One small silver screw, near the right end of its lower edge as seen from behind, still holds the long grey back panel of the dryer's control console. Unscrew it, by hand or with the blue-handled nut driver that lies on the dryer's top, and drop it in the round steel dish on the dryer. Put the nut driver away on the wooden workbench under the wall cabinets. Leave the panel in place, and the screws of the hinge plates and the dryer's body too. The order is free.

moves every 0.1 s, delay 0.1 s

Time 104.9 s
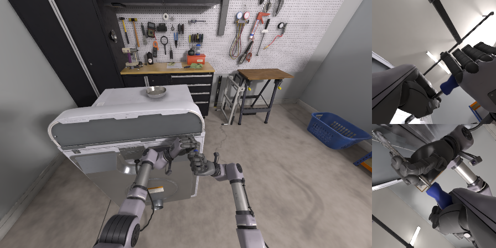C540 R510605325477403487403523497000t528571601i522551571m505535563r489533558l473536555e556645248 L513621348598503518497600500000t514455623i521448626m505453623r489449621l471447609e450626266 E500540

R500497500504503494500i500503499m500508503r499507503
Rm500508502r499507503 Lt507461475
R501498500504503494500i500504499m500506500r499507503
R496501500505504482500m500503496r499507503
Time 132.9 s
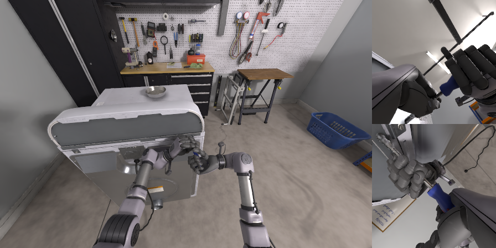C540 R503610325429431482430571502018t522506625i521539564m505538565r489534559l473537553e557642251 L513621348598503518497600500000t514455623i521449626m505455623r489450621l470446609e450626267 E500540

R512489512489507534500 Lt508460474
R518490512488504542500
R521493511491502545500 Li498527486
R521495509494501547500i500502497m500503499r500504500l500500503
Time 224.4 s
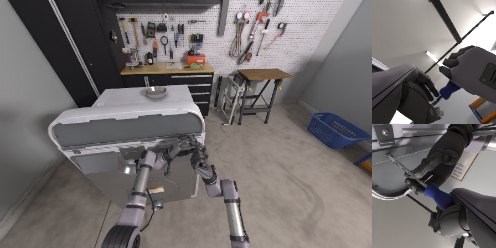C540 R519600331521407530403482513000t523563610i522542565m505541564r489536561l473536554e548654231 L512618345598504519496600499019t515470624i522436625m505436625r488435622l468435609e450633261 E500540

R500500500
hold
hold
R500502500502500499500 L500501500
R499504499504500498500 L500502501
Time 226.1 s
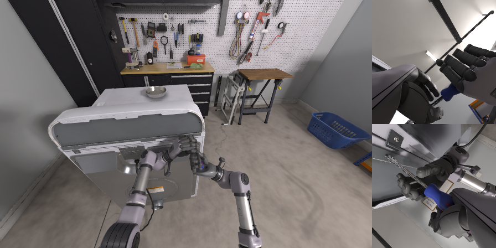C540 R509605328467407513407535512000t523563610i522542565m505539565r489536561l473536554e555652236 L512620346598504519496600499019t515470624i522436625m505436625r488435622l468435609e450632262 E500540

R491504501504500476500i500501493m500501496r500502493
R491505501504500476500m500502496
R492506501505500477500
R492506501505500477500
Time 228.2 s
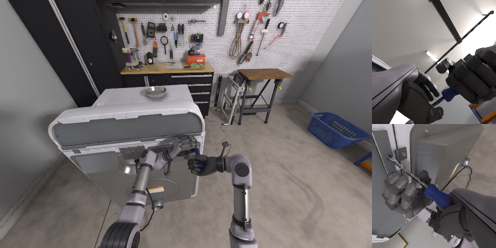C540 R499616327406466505468592522000t523563610i522542565m505539564r489536560l473536554e546647245 L512620346598504519496600499019t515470624i522436625m505436625r488435622l468435609e450631262 E500540

hold
R499503501500498494500
R499505501501499489500 L500500501
R499505502501499487500
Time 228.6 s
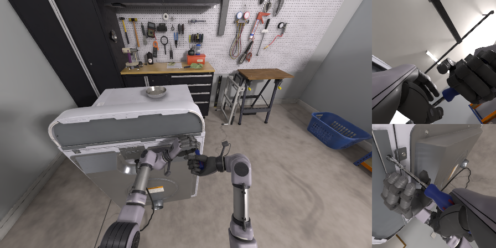C540 R499616327405470504472593522000t523563610i522542565m505539564r489536560l473536554e545646245 L512620346598504519496600499019t515470624i522436625m505436625r488435622l468435609e450631262 E500540

R498505502501499488500
hold
hold
R500501501
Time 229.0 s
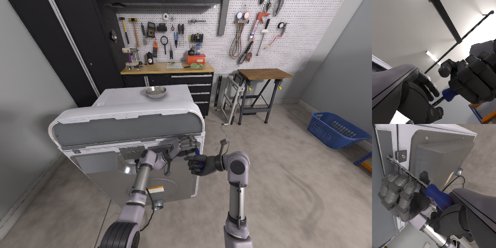C540 R498618327402480505482595524000t523563610i522542565m505539564r489536560l473536554e541645246 L512620346598504519496600499019t515470624i522436625m505436625r488435622l468435609e450631262 E500540

hold
Lt500499500i500501500m500501500r500502500l500501500
R500500502499498501500 Lt500496500i500504500m500505500r500505500l501505500
R500497502498498506500 L500501501
R501494503497499512500 Lt500496500i500504500m500505500r500505500l501505500
R502491503497499520500 Lt500497500i500504500m500505500r500505500l501505500
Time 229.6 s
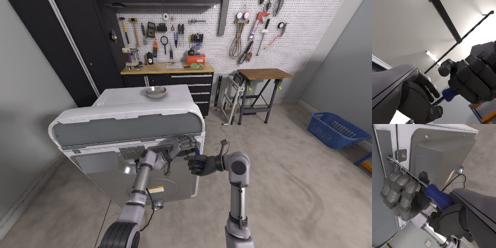C540 R498617327403476504477595523000t523563610i522542565m505539564r489536560l473536554e543645246 L512620346598504519496600499013t515467624i522439625m505440625r488439622l469438609e450631263 E500540

R506486503495498534500 Lt500497500i500504500m500505500r500505500l501505500
R510481503493498547500 Lt500497500i500505500m500505500r500505500l501505500
R516481504493498554500 L500499501t500496500i500505500m500505500r500505500l501505500
R519484505493498556500i500499498m500501500r500502498 Lt500496500i500505500m500504500r500504500
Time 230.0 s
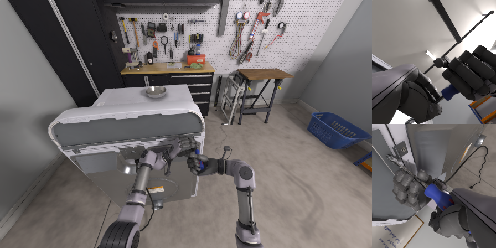C540 R501610327424436507438576517000t523563610i522542565m505540564r489536561l473536554e553650241 L512620346598504519496600499004t515464624i521444625m505446625r489445622l470444609e450631263 E500540

R523488506492499558500i500497495r500502497 Lt501494498i500503499m500501499r500502499l501503500
R525492507492499558500t505525478i500496495m500499499r500502495 Lt503477490i499511495m500505496r500505498l501503500
R526498507492499559500i500496496m500498498r500501493 Lt505464480i499518490m500510494r501507497
R525502507492500556500m500498496r500501491 Lt506462476i498520489m500512493r501509496
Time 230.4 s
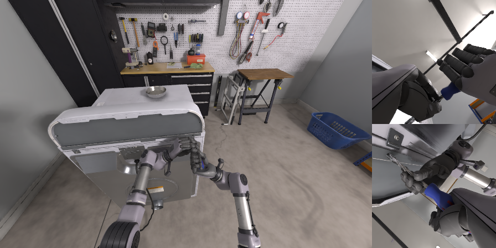C540 R513603329488402515402514511000t523564610i522544566m505541565r489539562l473536554e554653236 L513620346598504519496600499000t515460624i521448625m505448625r489446622l471449609e450631263 E500540

R516503505495501537500i500495496m500498495 Lt506463477i498520489
Lm500510495r501508496l500502500
R502500503501500506500 Lt507465479
Ri500497496m500501500r500500497 Lm500509495
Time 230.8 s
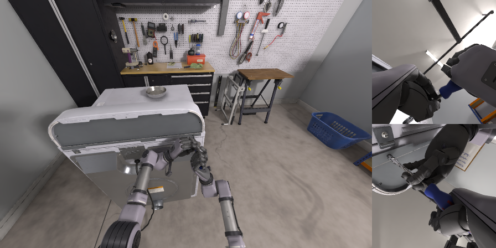C540 R521605330537410523407466513000t524564610i522544566m505539564r489538561l473536554e546652235 L514621346598504519496600499000t514457622i521450624m505451624r489448622l471450610e451630263 E500540

Ri500496496m500502500r500500495
R500499502501500501500m500503499r500500494 Li499518490
R495498502503500491500m500503498r500500492 Lt507464478i498519490m500510495l500502499
R489497501504500479500i500495496m500502496r500500491 Ll500502499
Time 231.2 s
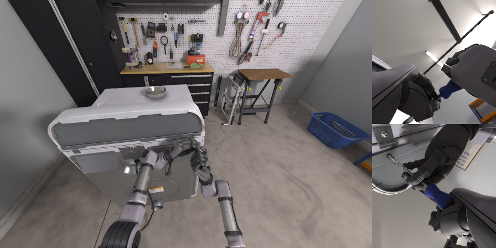C540 R521605330537410523407465513000t524564610i522544566m505541565r489538561l473536554e546652235 L513621346598504519496600500000t515458622i521450624m505451624r489448622l471451610e451631263 E500540

R487497501505500472500m500500495r500501491 Ll500502499
R486498500506500471500 Ll500504498
R486500500506499470500i500498496m500498499r500501497 Ll500504499
R487502501505499471500i500497495m500497499r500502496 Ll499503499
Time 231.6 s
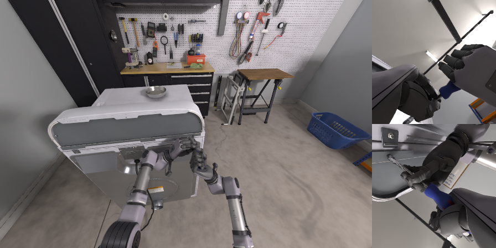C540 R515603329503402519401499512000t524564610i522543566m505541564r489537561l473536554e552653235 L513621346598504519496600500000t514458622i521451624m505452624r489448621l471451609e450631263 E500540

R492502501504500481500m500496499r500503495 Li499518491l499503499
R496501502m500497497 Li499517491l499503499
R499500502502499497500i500498494m500500496r500502493 Ll499503499
Rt505526477i500499494m500503496r500502492 Ll499503499
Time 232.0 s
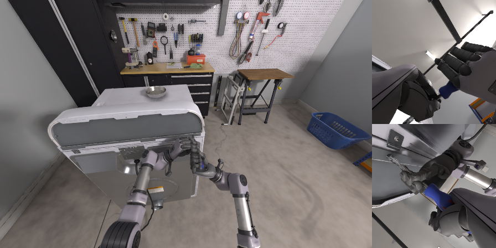C540 R511604329478404515404524513000t524564610i522543566m505538565r489537561l473536554e554653235 L513621346598504519496600500000t515458622i521451624m505452624r489448621l472451609e450631263 E500540

R499501502502499496500 Lt507463478i499518490l499503499
R495502502503499489500i500499498m500502500r500501498 Ll499503499
R492503501504499482500i500498495m500503500r500502497 Li499518491l499503499
R491504501505499478500m500505499r500503495 Ll499503499
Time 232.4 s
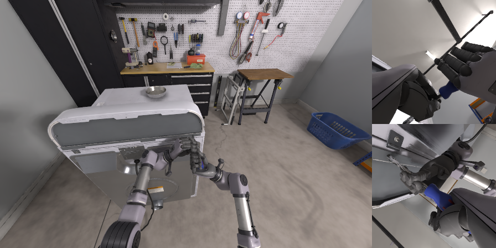C540 R510604329474405515405528513000t524564610i522543566m505539565r489536561l473536554e555653235 L513621346598504519496600500000t514458623i521452624m505452624r489448621l471451609e450631263 E500540

R491505501505499476500 Lt508463478l499503499
R491506501504499476500i500499494m500504496r500502493 Ll499503499
R492506501504499477500i500500494m500502495 Ll499504499
R495504502503499484500i500500493m500500493r500502493 Ll499503499
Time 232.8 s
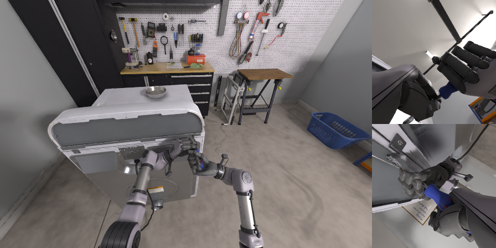C540 R505606328448415511416553514000t524564610i522542566m505542566r489536561l473536554e555652237 L513621346598504519496600500000t515458623i521452624m505453624r489448621l471451609e450631263 E500540

Li499517491l499503499
Ri500499498m500499499r500503498 Ll499503499
R499501502i500498495r500504498 Ll498503499
R499502502503500495500i500499494 Lr501508496l498503499
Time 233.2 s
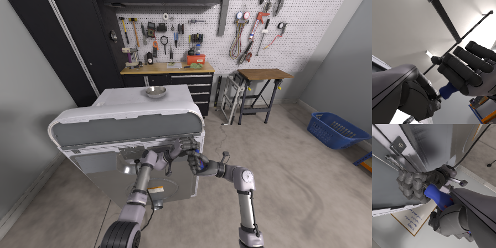C540 R504607328439421510423562514000t524564610i522542566m505540565r489535560l473536554e555651238 L513621346598504519496600500000t515458623i521452624m505453624r489448621l472451609e450631263 E500540

R496504502504499487500m500500498 Ll498503499
R494507501504499479500i500500493m500500496 Ll498503499
R493508501505499475500i500501493m500501495r500503495 Ll498503499
R493508501505499476500m500502494r500502493 Ll498503499
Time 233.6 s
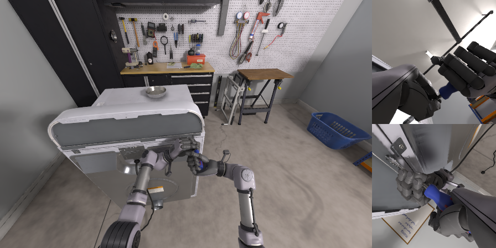C540 R502609328429430508431571515000t524563611i522542566m505540566r489536562l473536554e554650240 L513621346598504519496600500000t515458623i521452624m505453624r489449621l471451609e450631263 E500540

R495506502504500484500i500500497m500501498r500502496 Ll498503499
R498503502i500500495m500503498r500504496 Ll498503499
R499502502502499496500i500500493m500504497r500504497 Ll498503499
Ri500501493m500504497 Li499516491l498503499
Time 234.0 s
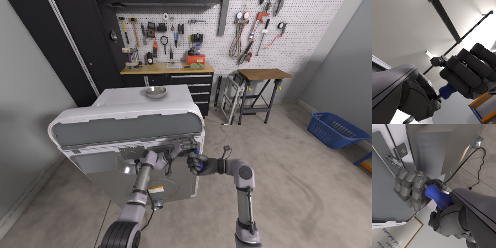C540 R500612328417445507447583518000t524563611i522542566m505539566r489534561l473536554e551649242 L513621346598504519496600500000t515458623i521452624m505453624r489449621l471451609e450630263 E500540

Rm500503496l500500501 Ll498503499
R499502502501499496500m500503495 Ll498503499
R497506502502499488500m500502493 Ll498503499
R496510501504498479500 Ll498503499
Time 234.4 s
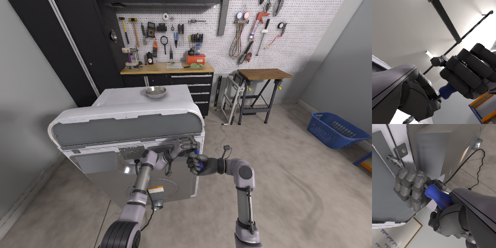C540 R500612328416447507449584518000t524563611i522541566m505541566r489535562l473536555e550649242 L513621346598504519496600500000t515458623i521452624m505453624r489449621l471451609e450630263 E500540

R496513501504498474500 Ll498503499
R498512502503499475500i500498496m500499500r500502496l500500499 Ll498503499
R499508502502499483500i500498495r500503494 Li499516492l498503499
R500504502i500498494m500500499r500502493 Ll498503499
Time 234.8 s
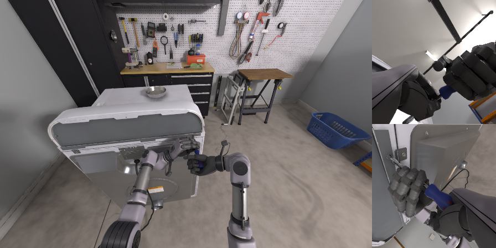C540 R498617327403474504476594522000t524563611i522543566m505540565r489536561l473536555e543645246 L514621346598504519496600500000t515458623i521452624m505453624r489449621l471450608e450630263 E500540

Ri500499494m500501497 Ll498503499
Rm500502496r500502492 Ll498502499
R500501502500497499500i500500493m500503495 Ll498502499
R501498501496489504500 Ll498502499
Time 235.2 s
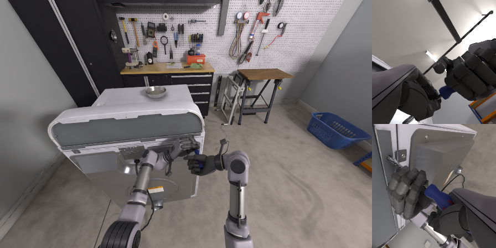C540 R498618327402479504480595523000t525563611i522542566m505540565r489536561l473536554e541644247 L514621346598504519496600500000t515458623i521452624m505453624r489449621l471450608e450630263 E500540

R504494500491482512500i500499497m500500499r500502498 Ll497502499
R508486503490487530500i500498495m500500499r500504496 Ll497501499
R510480507490495548500m500500498l500500501 Ll497501500
R515481507491498557500m500501496r500502493 Li499518490m500509494l497500500
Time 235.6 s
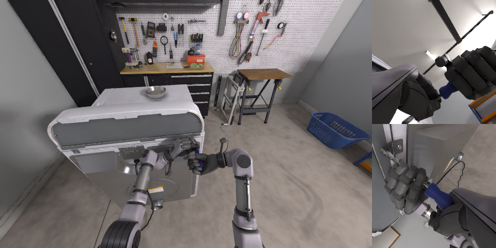C540 R500613326409459496458590510000t524563611i522543566m505540566r489537563l473536554e551644249 L514621346598504519496600500000t515457623i521451624m505453624r489449621l471450608e450630263 E500540

R520484508492498561500i500499494m500501495r500501491 Ll497501500
R524489508493497561500i500498494m500501494r500501491 Lt508464479i498519490l498501500
R526494509493498560500i500497495m500500494r500501490l500500499 Ll497501500
R526499509494498561500 Lt506462476i498521489m500509495r500505498l499499501
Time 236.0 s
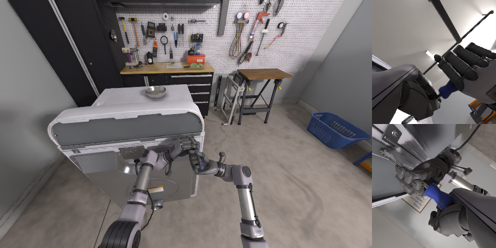C540 R510604328467406505406533502000t524564610i522545566m505542565r489540563l473536555e557649242 L514621346598504519496600499000t515456623i521451624m505453624r489449621l471448608e450630263 E500540

R525504509494499560500
R517504507497500540500
R507502506501500518500
L492496502i498522488m500510494r501507497l500503499
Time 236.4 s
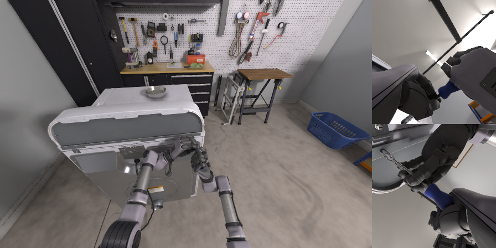C540 R522605330537408516407463503000t525565610i522545566m505542565r489540563l473536554e547649241 L514621346598504519496600499000t514456623i521450625m505453624r489448622l470445609e451630263 E500540

hold
R499499504506500500500 Ll500503499
R494496498517503488500
R488493493528505473500
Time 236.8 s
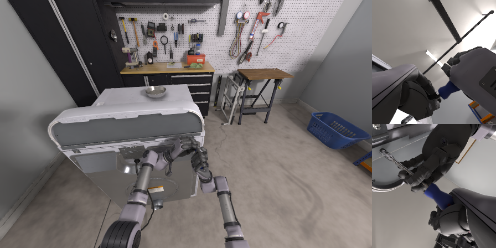C540 R522605330538409515408461502000t525565610i522545566m505542565r489540563l473536554e547648242 L514621346598504519496600499000t514456623i521450625m505453624r489449622l470446609e451630263 E500540

R482493492529503461500i500496497m500498498r500498495
R480494495525500453500i500495497r500497491
R478498496521499449500i499494497m500498495r500499490
R478503498518499447500i499494498m500499492r500500489 Ll500501500
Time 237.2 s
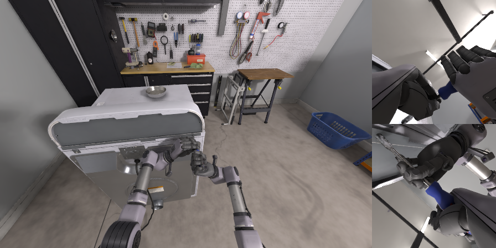C540 R513605325489401490401512498000t525565610i522544566m505540568r489538568l473536555e556645248 L514621346598504519496600499000t514457623i521451624m505453624r489449622l471446609e451630263 E500540

R479509498516498446500m500501490
R482514500515499446500i500495497m500501490
R486518501515499444500m500502493r500503491 Ll500502500
R489519502515499446500 Ll500501500
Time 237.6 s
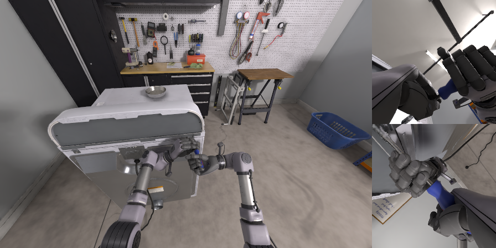C540 R502611323428435476433574500000t525563611i522542566m505536565r489535566l473536554e557641252 L514621346598504519496600499000t514457623i521451624m505453624r489449622l471447609e450631263 E500540

R494512503511498464500 Ll500501500
R496502503508498484500i500500495m500506500 Ll500502500
R499498503i500500493m500508503l500500501
Ri500501493m500508503r499504492
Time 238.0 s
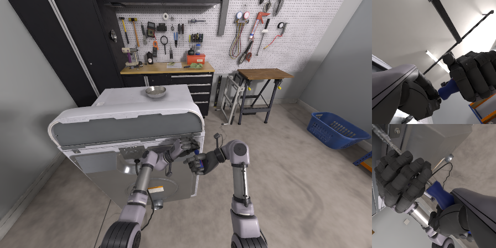C540 R499618322406479474476597506000t525563611i522542566m505535564r489533564l473536554e549637257 L514621346598504519496600499000t513457623i521451624m505453624r489449622l471447609e451631263 E500540

R498498504506498499500i500501493m500508503 Ll500503499
R499495508503507504500m500505498 Ll500503499
R501491512499515513500m500501493r499505493l500501500 Ll500502499
R506485512495514531500 Ll500501500
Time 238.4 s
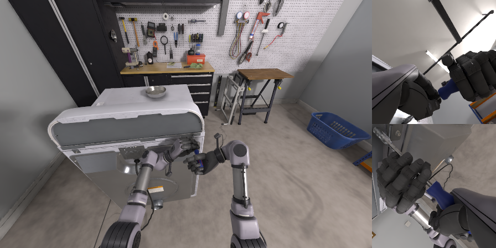C540 R499617323405477479475597507000t525564610i522544566m505544570r489532563l473536555e548638256 L514621346598504519496600499000t514457623i521451624m505453624r489449622l471448609e451631263 E500540

R511480511493509547500i500497497 Lr501507497l499501500
R519481509492504555500t504526477i500496496r500504495l500500499 Ll500501500
R524484509492502559500r500503494 Ll500503499
R527489509493501560500i500495497r500502493 Ll500503499
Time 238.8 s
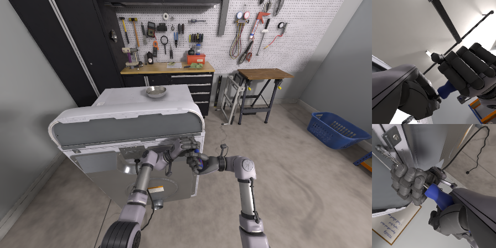C540 R503608327432426499426568502000t525565610i522545567m505543567r489533561l473536555e557647246 L514621346598504519496600499000t513456623i521451624m505453624r489450622l471448609e451631263 E500540

R527493510494501562500i500494497r500502492l500500499 Ll500503499
R527499510493501561500 Ll500504499
R526503510494501558500i499493498r500502492 Ll500504499
R517502508498502538500i500498495l500500501
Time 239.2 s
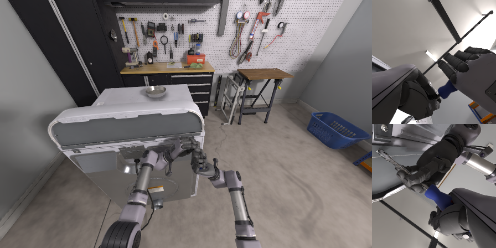C540 R517604329508401512400492499000t525564611i522544567m505543567r489533561l473536554e552649242 L514621346598504519496600499000t513456623i521451624m505453624r489450622l471446610e451630263 E500540

R508502506501502516500l500501501
Rr500503493 Lr501507496
R501499505t504526477i500496496
R499498504504502499500l500501499
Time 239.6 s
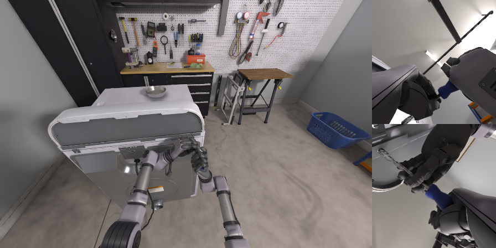C540 R522605330540410516409459500000t525565610i522545567m505543567r489532558l473536555e546648242 L514621346598504519496600500000t514456623i521451625m505453624r489450622l471447610e451630263 E500540

R494496499515505486500i500495497
R488493493527508472500
R484493493528505460500
R481495494523502451500i500496497l500499499
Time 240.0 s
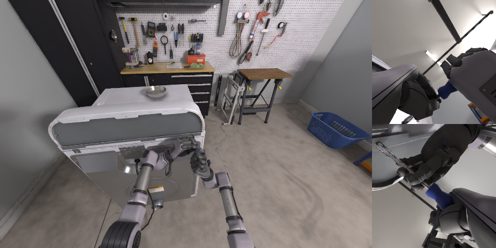C540 R518605327523403500403477498000t525565611i522545567m505543567r489531559l473537555e550645247 L514621346598504519496600500000t514456623i521451624m505453624r489450622l471447610e451630263 E500540

R481500497518502446500i500495497r500503492l500499498
R480504498517502445500l500499497 Ll500502499
R481511499516502444500i500495497
R483515500515502443500 Ll500501500
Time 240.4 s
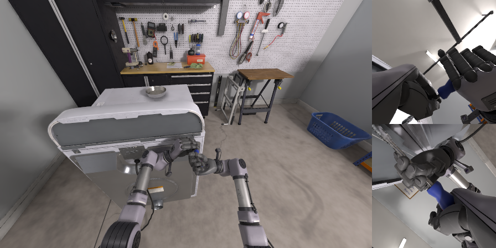C540 R507606323457412480410544496000t525564612i522544567m505540568r489530556l473536554e558643251 L513621346598504519496600500000t514456623i521451624m505453624r489450622l471448609e451631263 E500540

R487518501515502442500t504529475i500496496l500501500 Ll499500500
R490518502514501446500i500499496l500501502 Ll499500500
R495511502510500464500i500499494l500501503 Ll499501500
R499503503t504528476i500499494m500507497l500501503 Lt508461475r501506497l499500500
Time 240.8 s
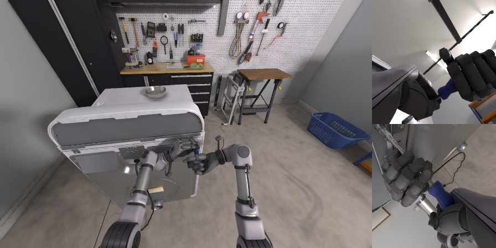C540 R499616322410467472465593505000t524564612i522544567m505536567r489530553l473536553e551638256 L513621346598504519496600499000t513457623i521451624m505453624r489450622l471448609e450631263 E500540

Rl500501503 Ll499500500
Rl500500502 Ll499500500
R500498503506500497500r500504498l500499500 Ll499500500
R501496508503509502500l500500498 Lr501507497l499500500
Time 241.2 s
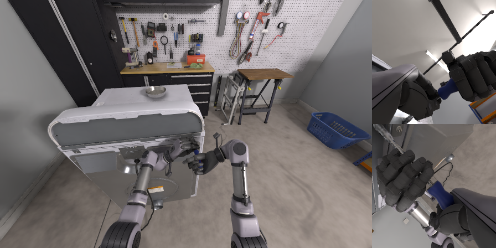C540 R499618322407478472475597506000t524564613i522544567m505536566r489530553l473536556e549636258 L514621346598504519496600499000t513457623i521452624m505453624r489449622l471448609e451631263 E500540

R502493512499517509500 Ll499500500
R505490512497516518500 Ll499500500
R508488510496512525500i500497496 Ll499500500
R510487508497506530500 Lr501508496l499500500
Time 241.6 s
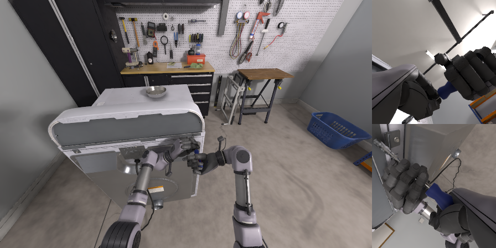C540 R499615325408462490462592506000t524564612i522545567m505539568r489530551l473536554e551642252 L514621346598504519496600499000t513457623i521451624m505453624r489449622l471448609e451631263 E500540

R512488507497503532500t504527477m500502496l500501501 Lt508462476l499500500
R511493506499502521500i500496496 Ll499500500
R507498505501502508500 Ll499500500
Ri500495497 Ll499500500
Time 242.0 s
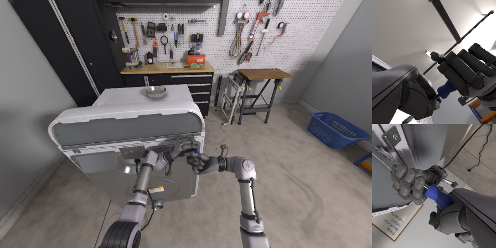C540 R503608327429430498430571502000t524564613i522546568m505542568r489530550l473536555e557646246 L514621346598504519496600499000t513456623i521451624m505453624r489450622l471447609e451631263 E500540

Rm500501495r500504501l500501499 Ll499500500
R504500505501501502500 Ll499500500
R508496505499501516500 Ll499500500
R514492506497502531500 Ll499500500
